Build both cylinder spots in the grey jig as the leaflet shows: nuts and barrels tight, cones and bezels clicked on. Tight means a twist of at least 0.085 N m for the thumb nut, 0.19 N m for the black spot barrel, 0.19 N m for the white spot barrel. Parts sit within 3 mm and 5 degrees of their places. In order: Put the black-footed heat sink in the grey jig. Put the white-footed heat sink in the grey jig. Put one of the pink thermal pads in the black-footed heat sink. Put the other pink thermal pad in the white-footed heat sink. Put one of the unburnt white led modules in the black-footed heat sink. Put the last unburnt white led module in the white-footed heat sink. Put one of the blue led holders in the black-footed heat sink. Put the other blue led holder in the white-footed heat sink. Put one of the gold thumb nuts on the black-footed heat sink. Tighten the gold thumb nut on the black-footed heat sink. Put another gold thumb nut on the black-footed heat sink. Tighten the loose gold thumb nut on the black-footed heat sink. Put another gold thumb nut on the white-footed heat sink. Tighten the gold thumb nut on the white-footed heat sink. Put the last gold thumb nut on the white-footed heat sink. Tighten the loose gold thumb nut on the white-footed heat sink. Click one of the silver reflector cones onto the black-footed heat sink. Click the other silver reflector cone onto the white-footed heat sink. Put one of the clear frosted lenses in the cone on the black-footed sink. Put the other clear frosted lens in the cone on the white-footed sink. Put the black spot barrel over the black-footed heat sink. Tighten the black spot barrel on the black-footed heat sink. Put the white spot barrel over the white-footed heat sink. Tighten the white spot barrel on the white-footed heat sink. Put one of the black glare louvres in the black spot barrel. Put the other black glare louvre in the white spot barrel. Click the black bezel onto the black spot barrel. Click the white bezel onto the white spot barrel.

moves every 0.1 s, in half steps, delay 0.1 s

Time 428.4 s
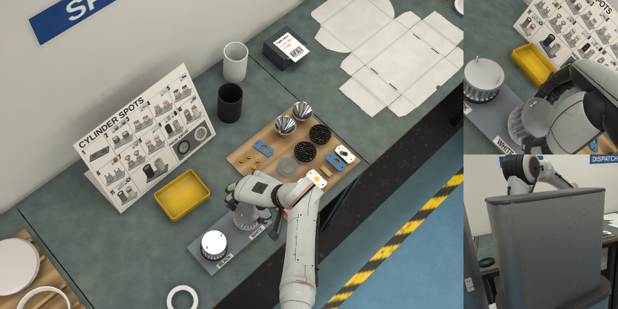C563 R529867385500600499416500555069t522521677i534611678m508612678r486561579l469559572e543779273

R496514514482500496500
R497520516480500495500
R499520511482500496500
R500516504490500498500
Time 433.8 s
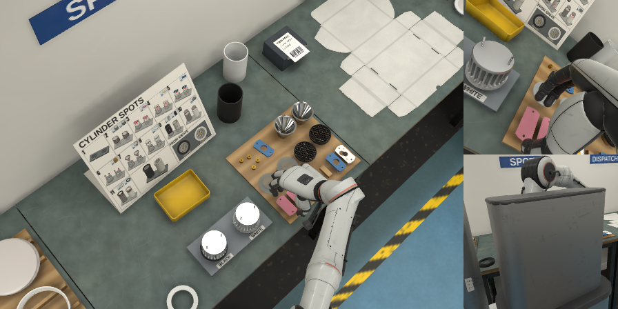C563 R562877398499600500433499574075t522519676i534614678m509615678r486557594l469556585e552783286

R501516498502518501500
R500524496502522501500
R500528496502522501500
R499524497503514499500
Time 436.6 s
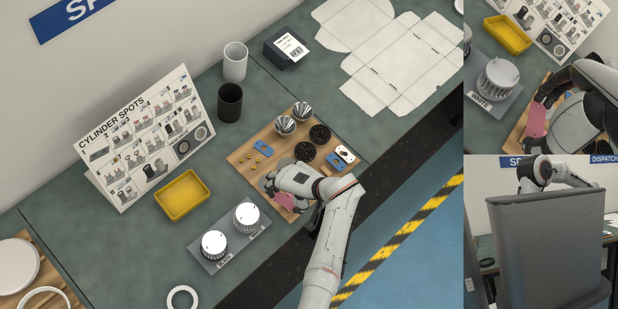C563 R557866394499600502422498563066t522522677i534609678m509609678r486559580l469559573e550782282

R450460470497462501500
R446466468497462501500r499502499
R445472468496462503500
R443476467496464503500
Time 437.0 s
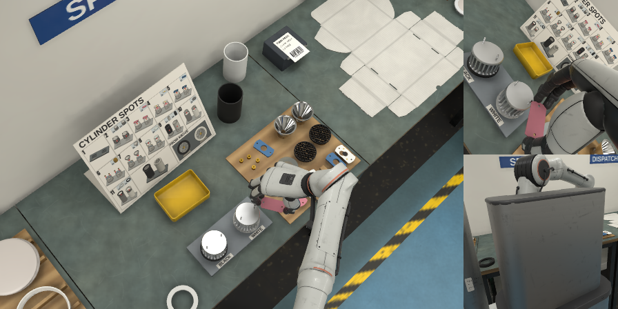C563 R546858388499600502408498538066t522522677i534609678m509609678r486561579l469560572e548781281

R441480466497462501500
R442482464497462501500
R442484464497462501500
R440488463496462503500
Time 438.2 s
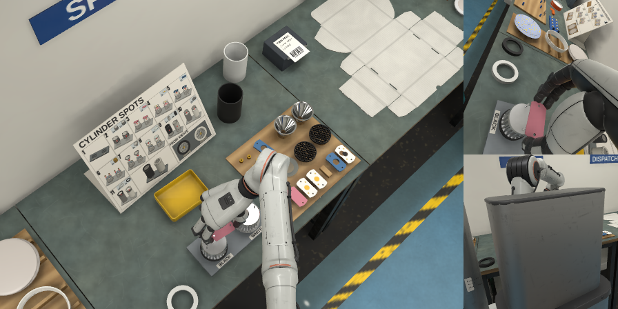C563 R508852365499600500410499456066t522522677i534609678m509609678r485561579l469560572e540781281

R478514485497484501500
R490508493499492502500
R497502496
R501498498499500502500
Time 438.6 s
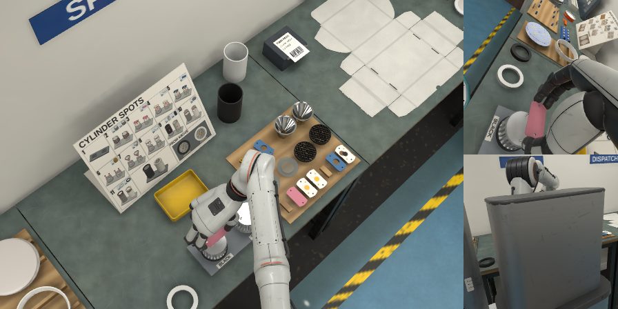C563 R504855363499600500415499447066t522522677i534609678m509609678r485561579l469560572e538782283

hold
R501502498
R499510497
R500518500
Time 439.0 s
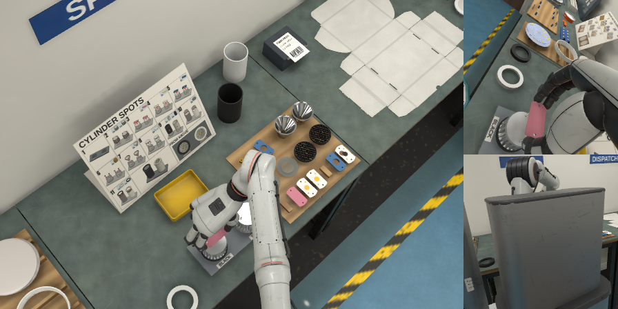C563 R504855363498600499415498447066t522522677i534609678m509609678r485561579l469560572e538782283

R499524502498498499500
R500528500
R500528500
R501522498
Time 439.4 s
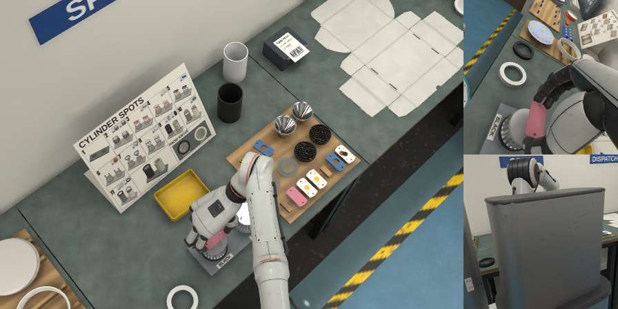C563 R504861363499600498416498447066t522522677i534609678m509609678r485561579l469560572e538782285

R501514498
R501510498
R501506498
R499502497
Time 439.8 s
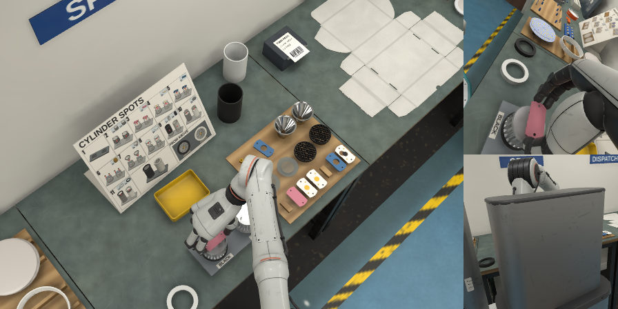C563 R504865363499600498416498447066t522522677i534609678m509609678r485561579l469560572e538782285

hold
R499500497
R501500498
hold
R502502501
hold
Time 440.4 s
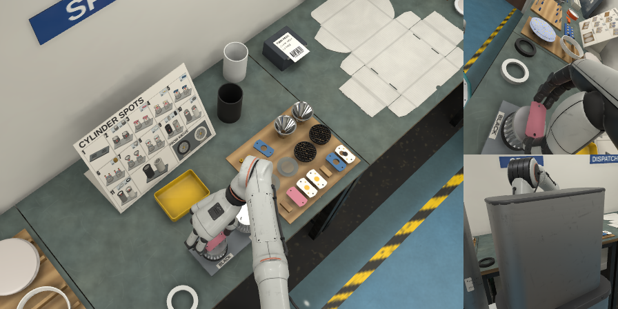C563 R504865363499600498416498447066t522522677i534609678m509609678r485561579l469560572e538782285

R500502500
hold
hold
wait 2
R501506498
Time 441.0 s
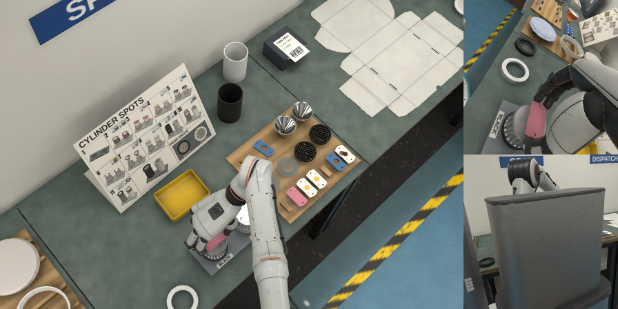C563 R504866363499600498416498447066t522522677i534609678m509609678r485561579l469560572e538783286

R501514498
R499516497
R499514497
R501510498
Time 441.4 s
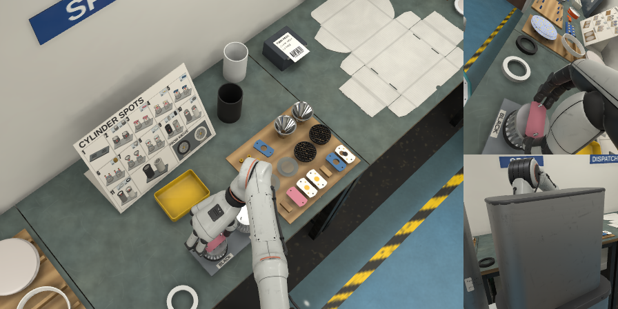C563 R504869363499600498416498447066t522522677i534609678m509609678r485561579l469560572e538783286

R501508498t501508499m500496499
Rt500503500i500499500m500499500
Rt500499500i500501500m500501500
R501502498499500502500t500499500i500502500m500501500
Rt500498500i500502500m500502500
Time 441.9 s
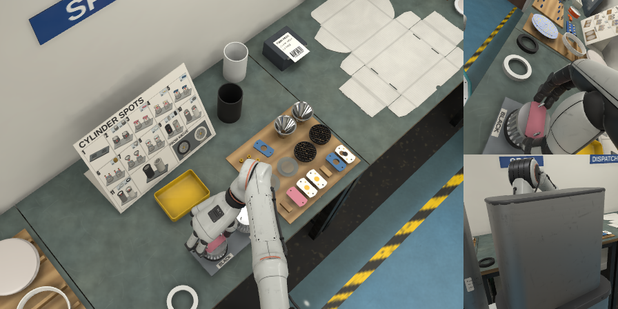C563 R504870363499600498416498447068t521521677i534610678m509610678r485561579l469560572e538783286

Rt500498500i500503500m500503500
Rt500497500i500504500m500504500
Rt500497500i500503500
hold
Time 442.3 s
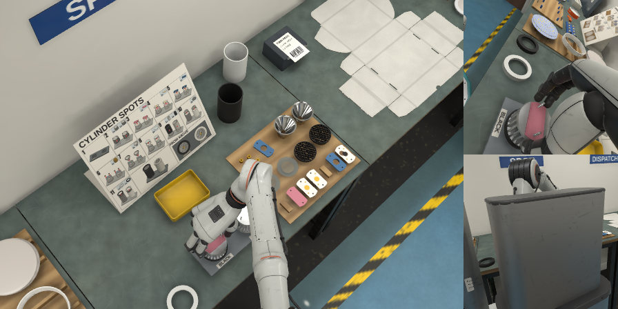C563 R504870363498600498416497447074t521518677i534613678m509613678r485561579l469560572e538783287

Rt500501500m500501500r500499502l500500503
Rr500497509l501497507
Rt500502500r500498506l502495506
Rr501496506l501498506
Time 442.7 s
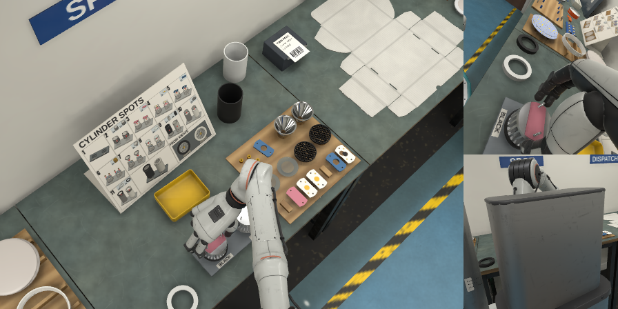C563 R504870363498600498416497447076t521517677i534614678m509615678r486559585l469557578e538783287

R500496500r501498505l500501504
R500484500l500501504
R501470498500504500500r500500503
R508454502500514500500r499501502l501499501
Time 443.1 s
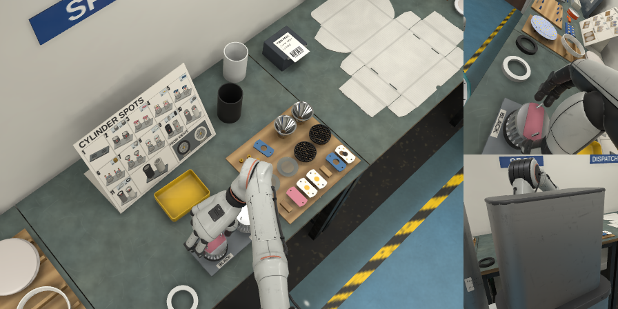C563 R504868363498600498415497447076t521518677i534614678m509615678r487556591l469557583e538783286

R515440509501526498500r499501502l501499501
R535438521503532499500
R552448531502536501500r500500501
R566466539500536500500
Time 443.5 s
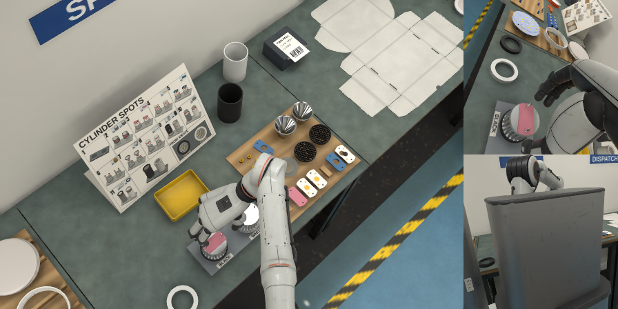C563 R509856366498600499406498465076t521518677i534615678m509615678r486557593l470556584e539781282

R572482545500538500500
R574496545501538498500
R574504545501536498500
R574510545503536499500
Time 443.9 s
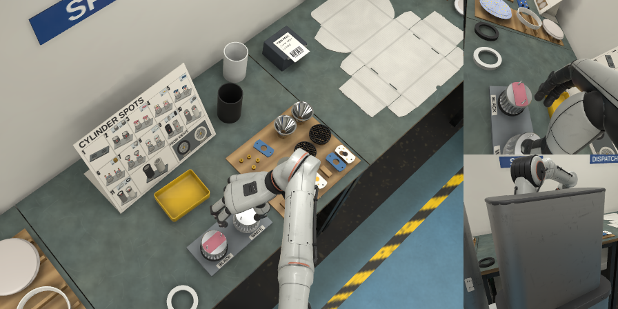C563 R525853376497600498400497493076t521518677i534615678m509615678r486557594l470556584e543782283

R574516545504536497500
R572520545504536497500
R569522546504536497500
R570526544504536497500
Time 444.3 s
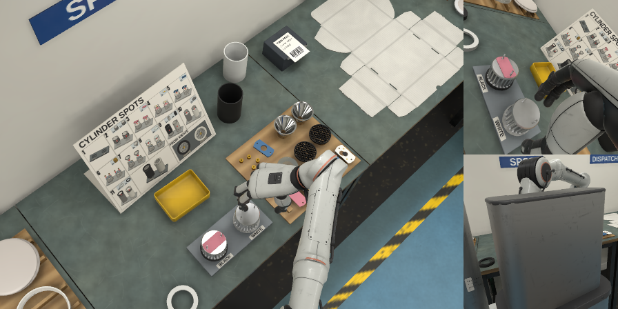C563 R541856387497600499402498521076t521518677i534615678m509615678r486557594l470556584e548783286

R570530544504538497500
R570534544502538496500
R567536540502536496500
R566540539504536497500
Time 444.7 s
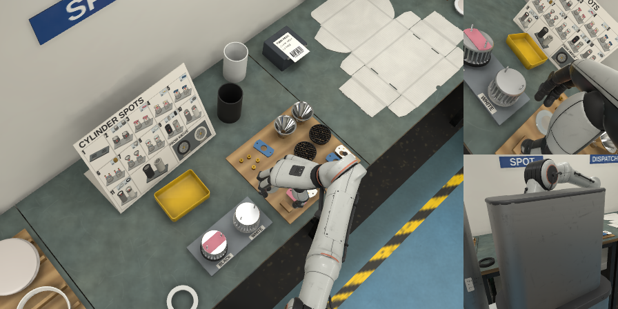C563 R556863397498600499412499547076t521518677i534615678m509615678r486557594l470556584e552785290

R560542537504536497500
R549544532504532497500
R539542525504526495500
R525534514504520495500
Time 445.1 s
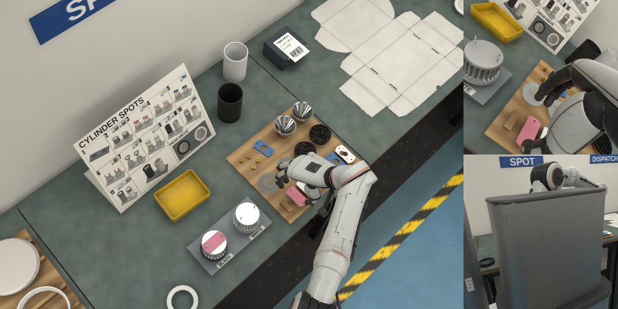C563 R568872405498600499427499568076t521518677i534615678m509615678r486557594l470556584e556787294

R511526505504514497500
R502514501
hold
hold
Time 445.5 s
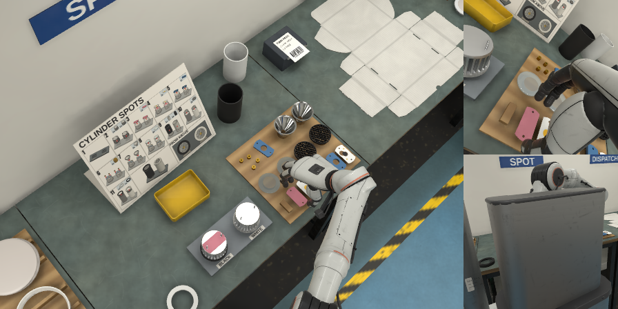C563 R571877406499600500433499574076t521518677i534615678m509615678r486557594l470556584e557788294

hold
R499512497
R499526497
R499534497
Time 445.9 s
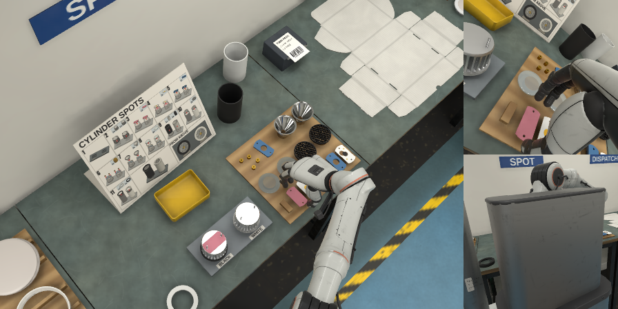C563 R571879406500600501433499574076t521518677i534615678m509615678r486557594l470556584e557788294

R499532497
R498526499
R500518500
R499508497
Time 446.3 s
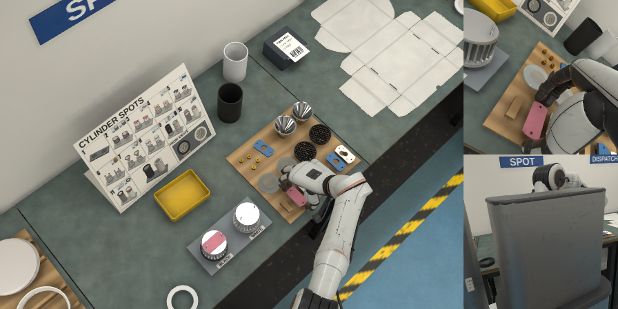C563 R571885406500600501433499574076t521518677i534615678m509615678r486557594l470556584e557789296

hold
hold
hold
Rt500506500i500495500m500494500
Rt500510500
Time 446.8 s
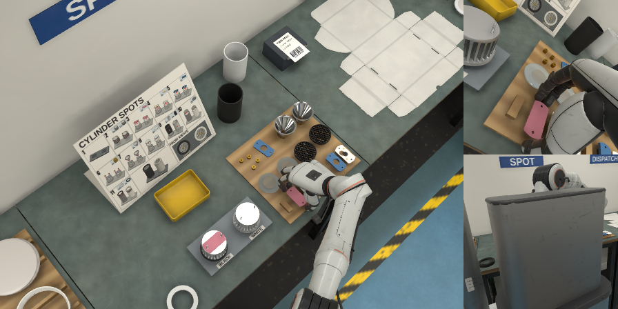C563 R571886406499600501433499574075t521518677i534614678m509615678r486557594l470556584e557789296

Rt500505500i500495500m500494500
Rt500499500i499499500m500499500
Rt500503499i499497499m500497499r500500499l500500499
Rt501509499i499496499m500496499r500500496l500500496
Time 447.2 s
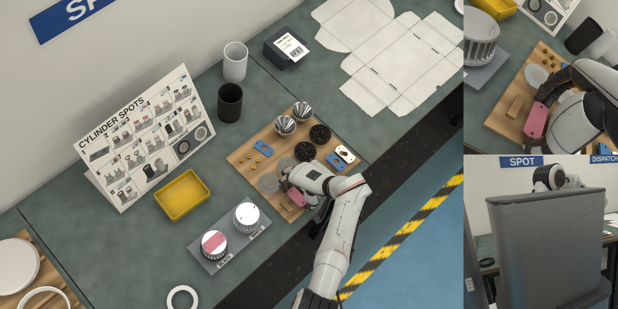C563 R571886406499600501433499574068t521521677i534611678m509611678r486557594l470556584e557789296

Rt501511499i500496500m500495499r500500496l501501496
Ri500496500r500500496l501501496
Rt500510499i500494500m500495499r500500496l501501496
Rr500501496
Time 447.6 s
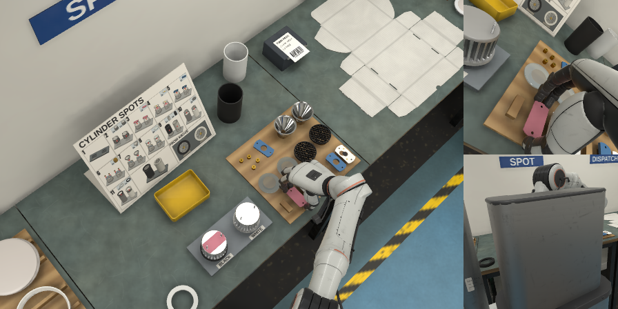C563 R571886406500600501433499574066t522523677i534610678m509610678r486557589l470557580e557789296

Rr500501496l500501497
Ri499495499r500501496l500501497
hold
R498492499r499501497l500501497
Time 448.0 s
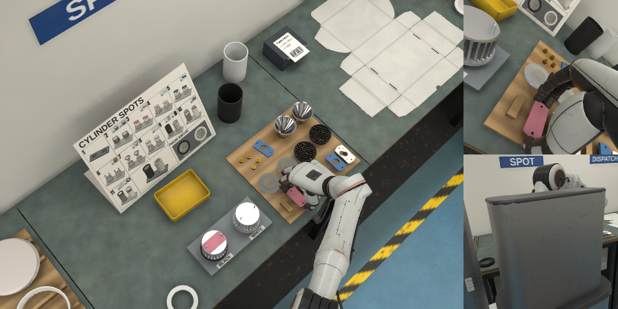C563 R571886406499600501433499574066t521523677i534610678m509610678r486558583l470558575e557789296

R498480499
R496466498500506500500r500502498l500501498
R495456496500516500500
R490454493500526500500
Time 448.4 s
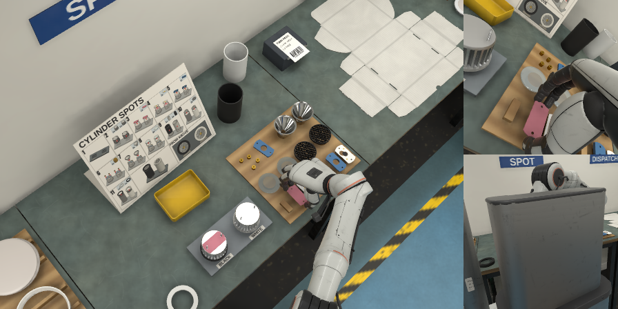C563 R571881406499600501435499576066t521523677i534610678m509610678r486559581l469559573e557788294

R483458490500532500500r499502499
R475462488500536500500
R470466484500536500500
R466470482501536498500
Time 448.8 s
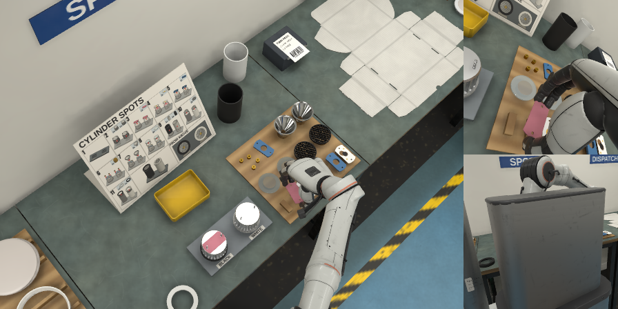C563 R567873404499600500457499590066t521523677i534610678m509610678r486561580l469559572e551783285

R466472482501534498500
R464474483500534500500
R465476481500536500500
R463478480500536500500
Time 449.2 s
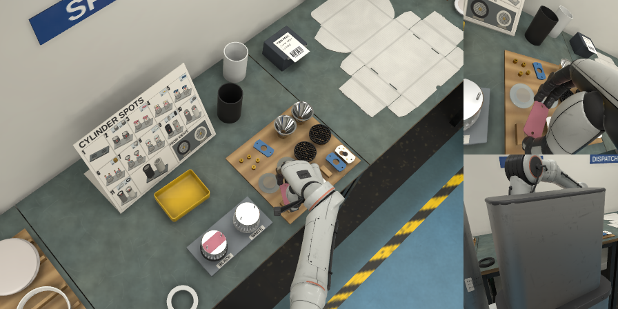C563 R559867400499600500483500599066t521523677i534610678m509610678r485561580l469559572e545779273

R461478480500534500500
R460480481500534500500
R460480481500536500500
R461482480498536499500
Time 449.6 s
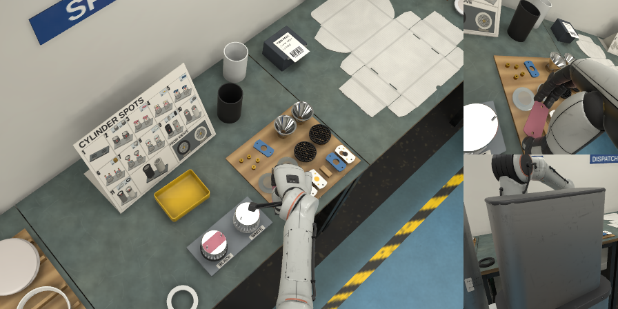C563 R551863396498600501511500599066t521523677i534610678m509610678r485561580l469559572e541778263

R461484480498536499500
R460484481498536499500
R462484482497534501500
R462486482497536501500
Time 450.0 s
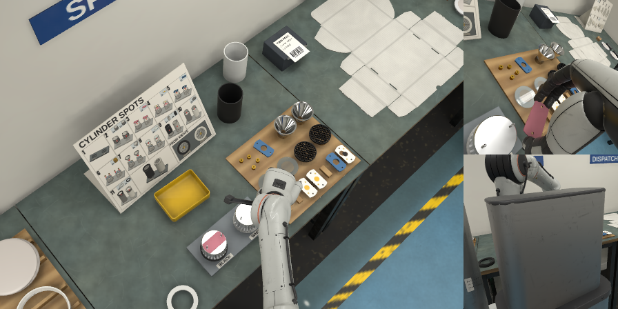C563 R543859392499600501538500592066t521523677i534610678m509610678r485561580l469559572e540778257

R461488480498536499500
R461488480498536499500
R461488480497536501500
R464490483497532501500
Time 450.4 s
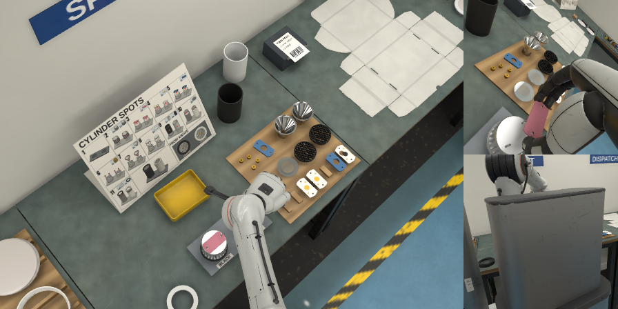C563 R535856388499600502562499578066t521523677i534610678m509610678r485561580l469559572e540778257

R471494486497524501500
R483496490497516501500
hold
hold
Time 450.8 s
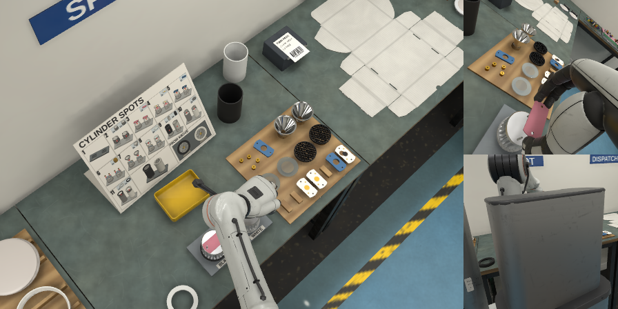C563 R529855385499600503574499567066t521523677i534610678m509610678r485561580l469559572e539778259

hold
R500500500
hold
R500500500
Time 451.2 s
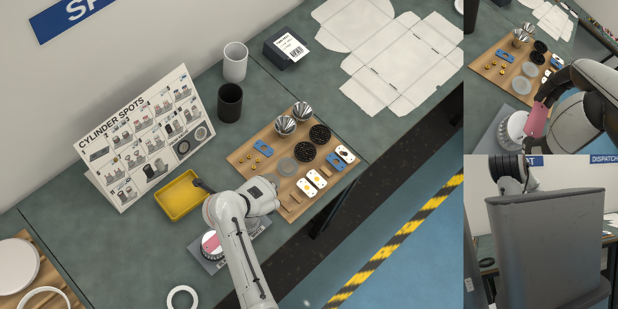C563 R529855385498600502574500567066t521523677i534610678m509610678r485561580l469559572e539778260

R501508498
R501520498
R500528500497502501500
R500530500
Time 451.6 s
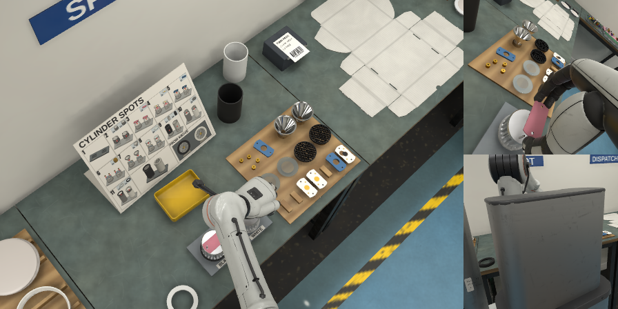C563 R530858385498600501574500567066t521523677i534610678m509610678r485561580l469559572e539778260

R500526500
R501522498
R501516498
R500512500
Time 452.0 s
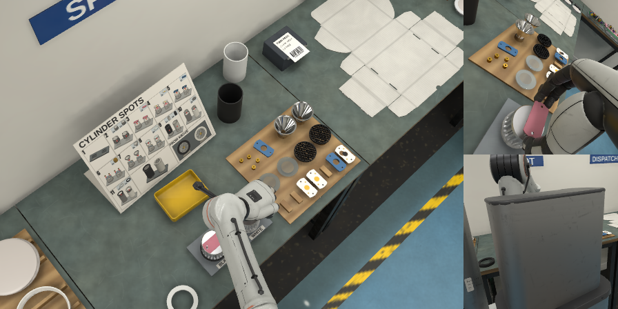C563 R530864385498600500575501566066t521523677i534610678m509610678r485561580l469559572e538778262

R500506500
R501502498
R501500498
hold
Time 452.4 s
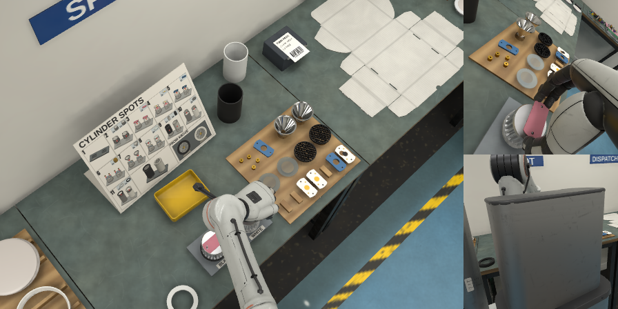C563 R530865385498600500575501566066t521523677i534610678m509610678r485561580l469559572e538778263

R501500498
R501500498
R500500500
R500502500
hold
R500500500
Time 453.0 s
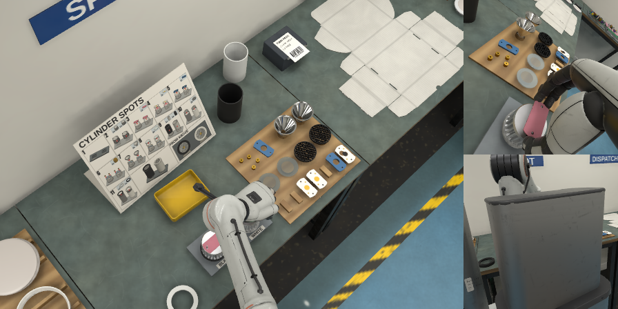C563 R530866385498600500575501566066t521523677i534610678m509610678r485561580l469559572e538778263

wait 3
R501506498
R501514498
R501516498
R501514498
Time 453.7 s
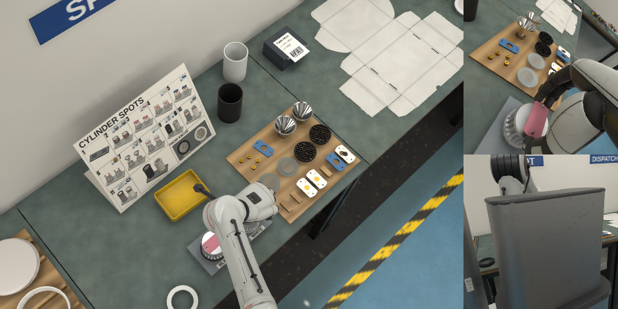C563 R530868385498600500575501566066t521523677i534610678m509610678r485561580l469559572e538778263

R501512498
R500508500t501508499i500497500m500496499
R498506499t500503500i500499500m500499500
Rt500499500i500501500m500501500
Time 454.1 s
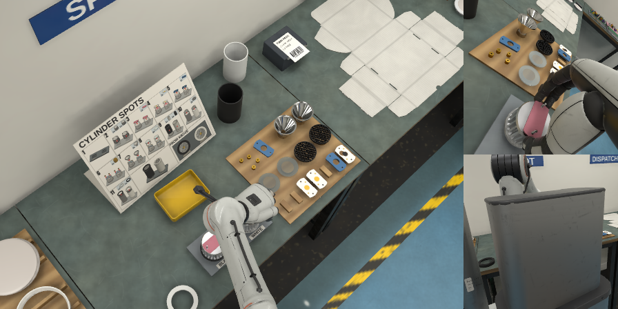C563 R530870386498600501575501566066t521523676i534610678m509610678r485561580l469559572e538778264

Rt500498500i500501500m500501500
Rt500498500i500501500m500502500
Rt500498500i500502500m500502500
Rt500497500i500503500m500503500
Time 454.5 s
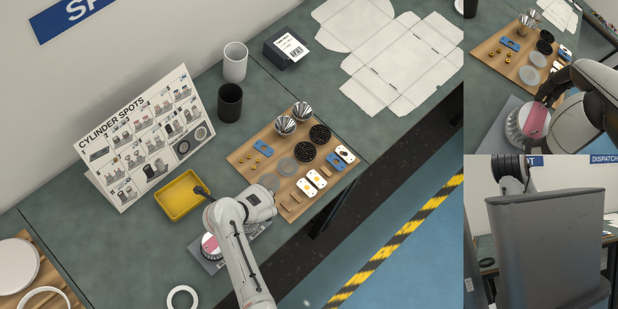C563 R530870386498600501575501566071t521521677i534612678m509613678r485561580l469559572e538778264

hold
hold
hold
R501484498
R503470499500498500500
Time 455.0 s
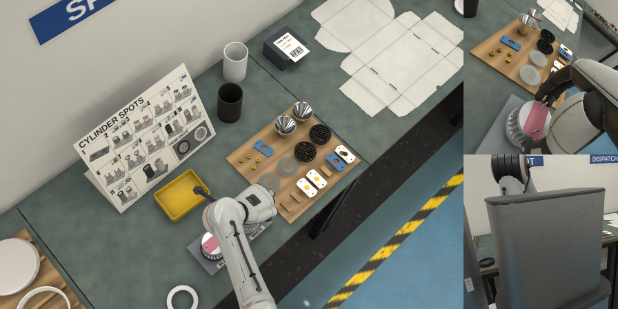C563 R529871385498600500575501566076t521518677i534615678m509615678r485561580l469559572e538778264

R505454503500494500500r500499502l500499502
R511452505500488500500r500500505l501496504
R523468513500476500500r500498505l500499506
R537488520500466500500r501496506l501499504
